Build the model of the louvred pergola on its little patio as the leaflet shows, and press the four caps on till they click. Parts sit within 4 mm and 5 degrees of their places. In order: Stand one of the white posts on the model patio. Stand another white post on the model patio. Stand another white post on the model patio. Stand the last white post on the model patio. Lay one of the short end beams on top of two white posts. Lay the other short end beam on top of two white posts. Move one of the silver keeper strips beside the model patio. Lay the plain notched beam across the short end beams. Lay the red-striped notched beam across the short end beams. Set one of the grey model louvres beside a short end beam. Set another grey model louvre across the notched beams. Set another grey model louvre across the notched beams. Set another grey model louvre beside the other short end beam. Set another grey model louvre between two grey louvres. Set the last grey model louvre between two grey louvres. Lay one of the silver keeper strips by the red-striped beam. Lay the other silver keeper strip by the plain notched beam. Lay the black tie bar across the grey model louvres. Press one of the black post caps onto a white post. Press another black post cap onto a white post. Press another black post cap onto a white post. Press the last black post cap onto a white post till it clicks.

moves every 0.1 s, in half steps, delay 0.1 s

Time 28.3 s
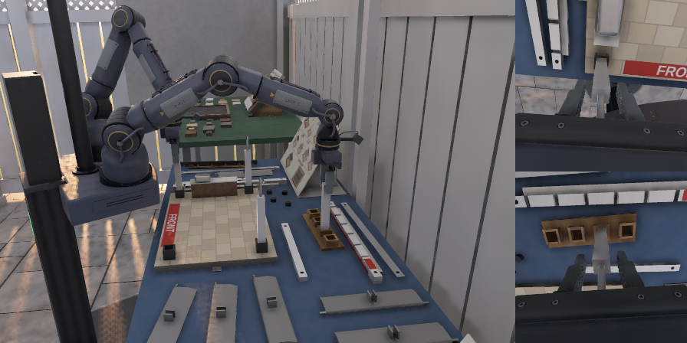C521 R546622533500600501517501401042e472535531 L420619603500600500512500401042e381500635

R497496501500500500473
hold
hold
hold
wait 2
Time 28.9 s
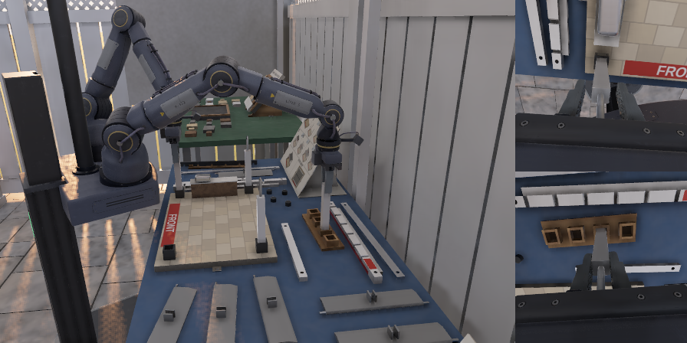C521 R546622533500600501517501401021e472535531 L420619603500600501512500401042e381500635

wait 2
R497474501 L497472501
R493454500 L500446500
R477446496 L509440501
R457458491 L521460503500500500493
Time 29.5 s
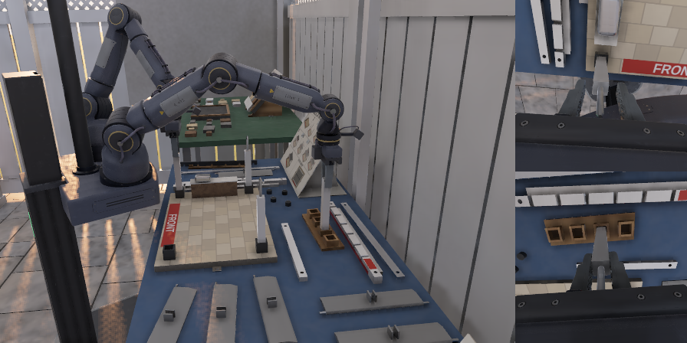C521 R545616533500600501517501401021e471533531 L420612603501600500512500401042e377499637

R424470483 L557486513
R392474475500502500500 L588508524500502500500
R374480469 L594534545
R368482468 L583556564
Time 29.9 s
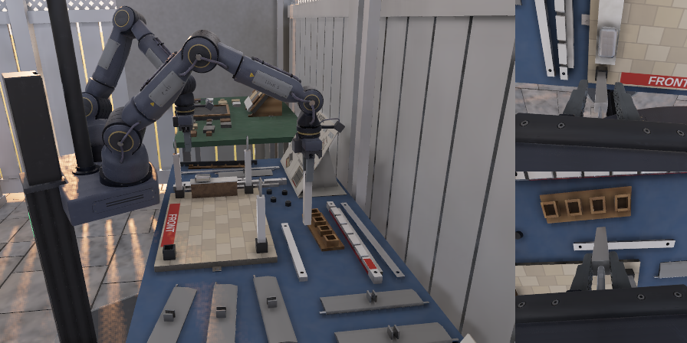C521 R529611529501600501516500401021e460519527 L434611606500600500511500401035e381501638

R362484466499502502500 L558576586
R363486465 L533584597
R365488464 L511588602501496498500
R367488461500502500500 L499588599501494498500
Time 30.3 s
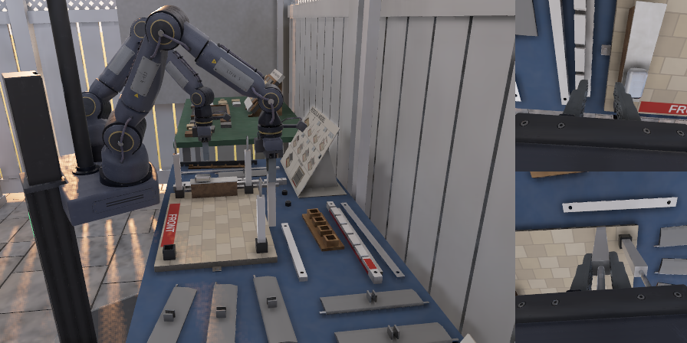C521 R501608523501600500515500401021e440504521 L445626623500600500511500401035e394511644

R365490457 L495590595
R370494457499502502500 L493580582500498500500
R371496455499502502500 L495566562500498500500
R372498454 L497548540
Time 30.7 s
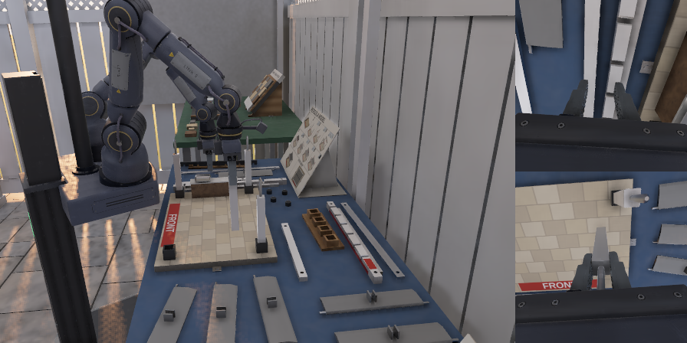C521 R474607514501600500514500401021e419496517 L445644642499600500514500401035e400521654

R368498452499502502500 L496526519
R373498452499502502500
R379500453 L497500501
R390504458
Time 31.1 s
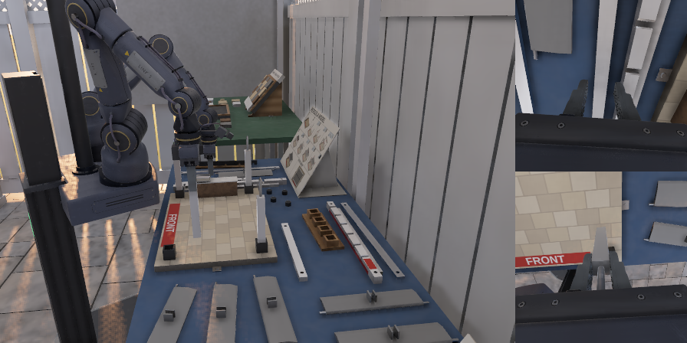C521 R448607505501600500512500401021e396493517 L445649645500600500514500401035e403525656

R413510467499502502500
R440512476
R470508487
hold
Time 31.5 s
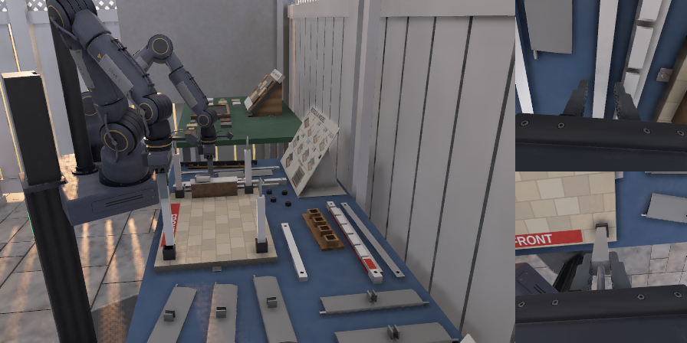C521 R432609499500600500512500401021e383493520 L445649646500600500514500401035e403526656

R497498498
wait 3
R498500499
R498500496
hold
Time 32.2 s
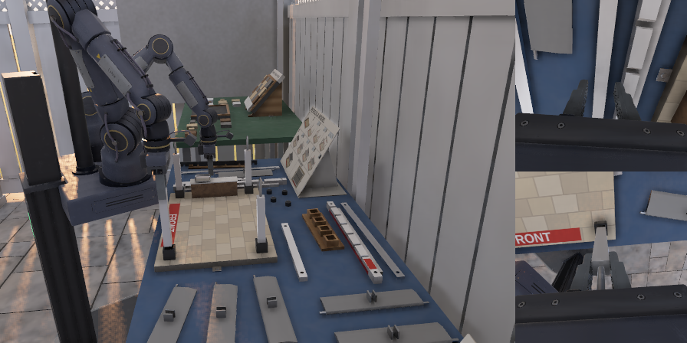C521 R432609499500600499511499401021e383493521 L445649646500600500514500401035e403525656

R498498499
hold
hold
R497500501
R499504502503500499500
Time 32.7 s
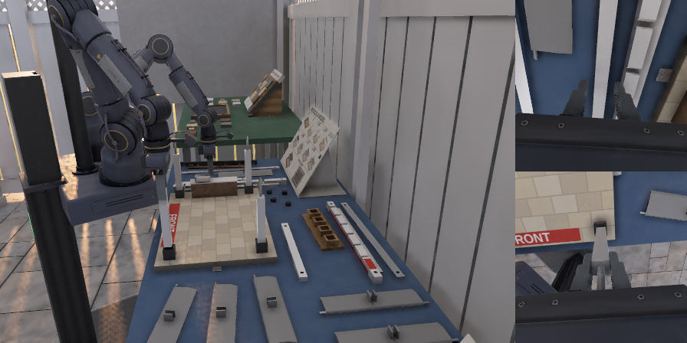C521 R432610499500600499511499401021e384493521 L445649646500600500514500401035e403525656

R499508502
R499508502
R497510501
R497510501
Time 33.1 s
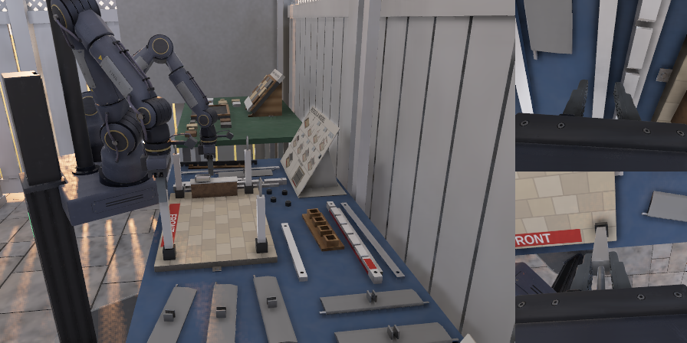C521 R432611499500600501511501401021e386493520 L445649645500600500514500401035e403525656

R497510501
R497508501
hold
hold
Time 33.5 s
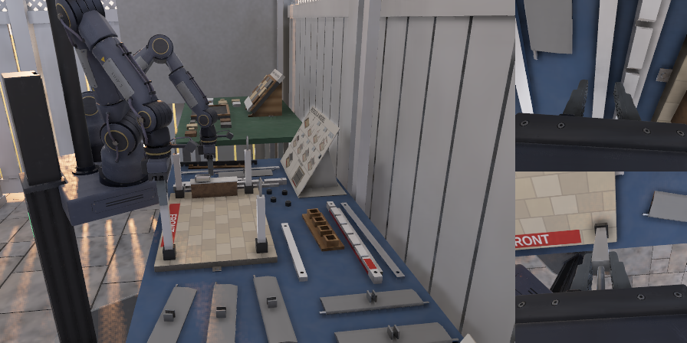C521 R432614499500600501512501401021e389493519 L445649646500600500514500401035e403525656

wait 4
R496498502
hold
hold
R497498501
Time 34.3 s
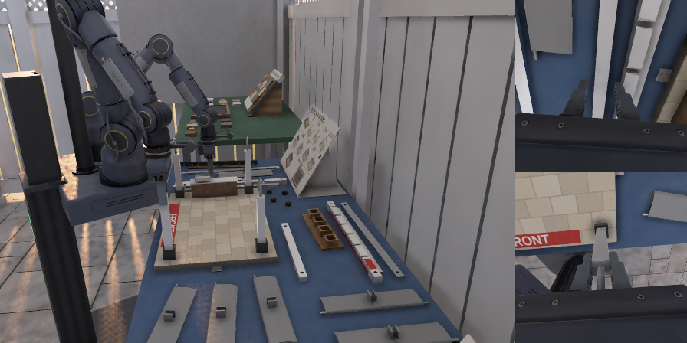C521 R432614499500600500512500401021e389493519 L445649645500600500514500401035e403525656

hold
R497514501 L499516502
R497536501501500498521 L500542500498500499500
R499536502 L500554500
R497518501 L498548499500500500465
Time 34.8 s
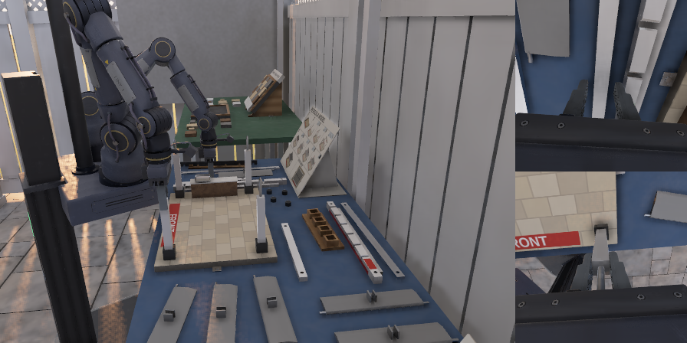C521 R432618499501600500512500401023e394493518 L445655645500600500514500401035e405528657

L497530501e514524504
L498514499
hold
L498500499
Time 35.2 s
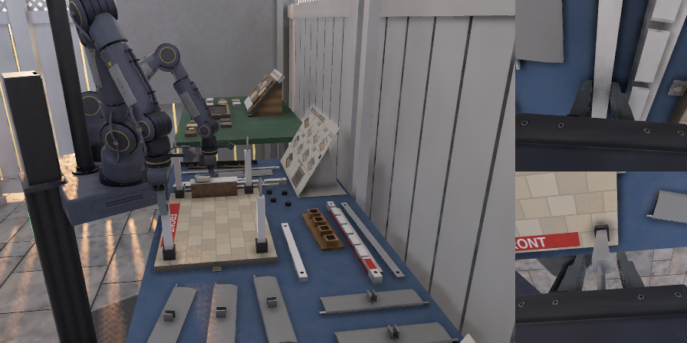C521 R432619499501600501512501401042e397493517 L445660646500600500514500401021e408534657

hold
hold
hold
hold
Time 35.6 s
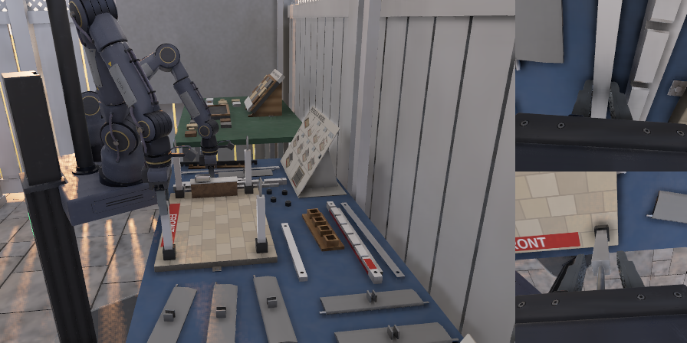C521 R432619499501600501511501401042e397493517 L445660645500600500514500401021e408534657

hold
hold
hold
R499472502 L497478501
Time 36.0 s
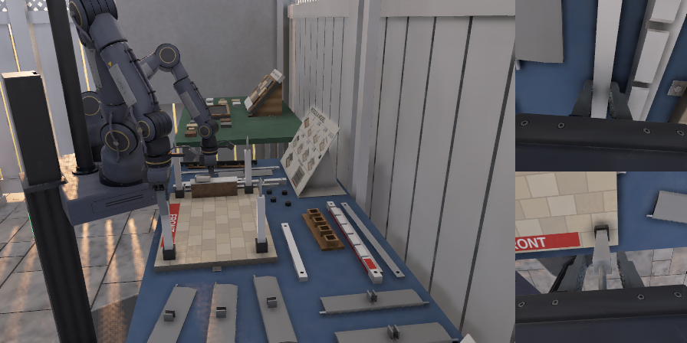C521 R432619499501600501511501401042e397493517 L445660645500600500514500401021e408534657

R500446500 L497454501
R506440501500496500500 L498432499
R522458506500492500493 L499426495
R558478516499478502500 L504404486500502500500
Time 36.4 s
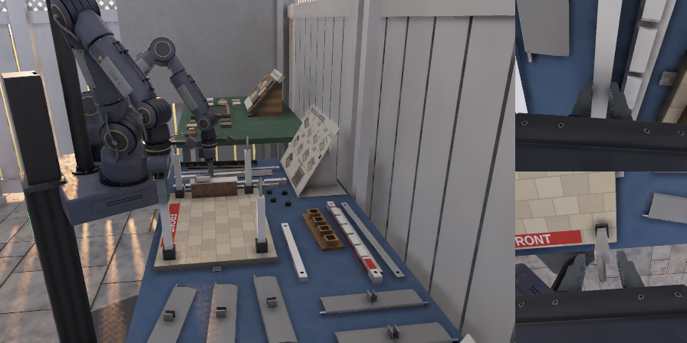C521 R433610500501600501513501401042e386493519 L445651645500600500514500401021e404528657

R591496524500466500500 L504388477500506500500
R615508534500456500500 L508376467500510500500
R624510541500450500500 L507374460500512500500
R621510551500444500500 L509378454
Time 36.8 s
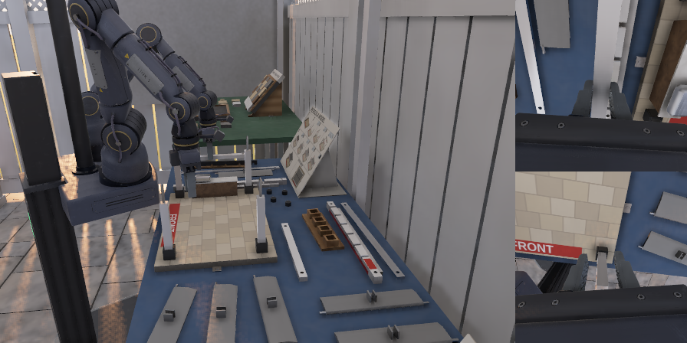C521 R453610505500600500537500407035e398493516 L446628640500600500510500400021e394516656

R619510559501440498500 L510382443
R615514561501440498500 L514396427500496500500
R616518560501442498500 L514412410500494500500
R620524553501446498500 L516430403500494500500
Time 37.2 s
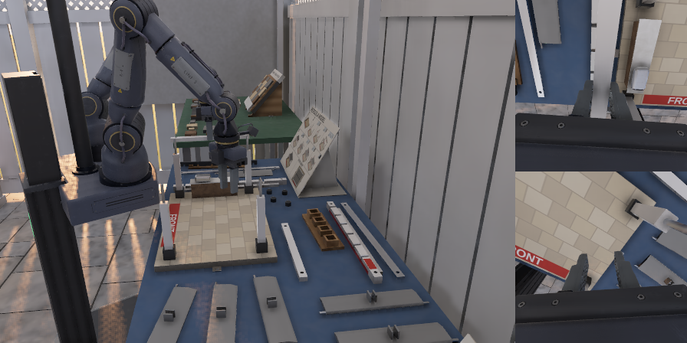C521 R478613516499600500572501431035e422496518 L449605627501600500509500400021e385506650

R621530544499450497500 L514450406
R617542530499450497500 L511476423
R614558516501446498500 L508494444
R598576491501444498500e596582492 L502502473
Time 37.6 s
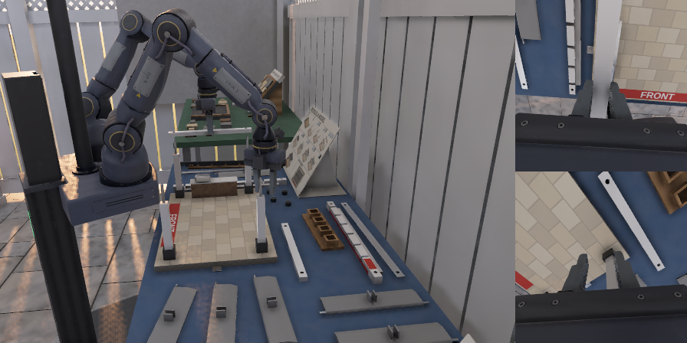C521 R503620524499600500592501462035e444505524 L452597609500600501511501401021e387505640

R578590470499444497500e583588477 L498500492
R552596452499450497500
R533594445499456497500
R515578451499468497500 L497498501
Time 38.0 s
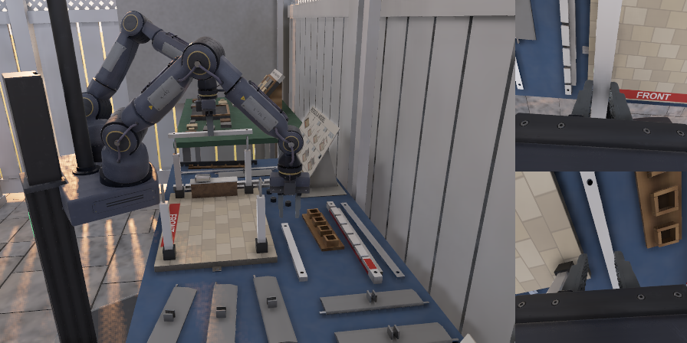C521 R518639518499600500600501498035e462522521 L452597607501600500511500401021e388505638

R505554468499480497500
R499528483
hold
hold
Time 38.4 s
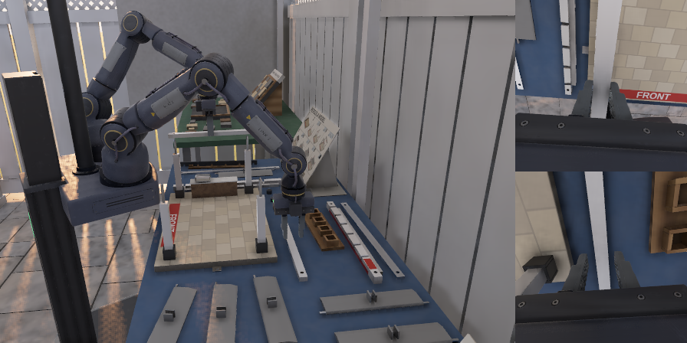C521 R520649513500600500599500511035e467532516 L452597607500600500511500401021e388505638

R498498499500500500500
hold
R497498501
hold
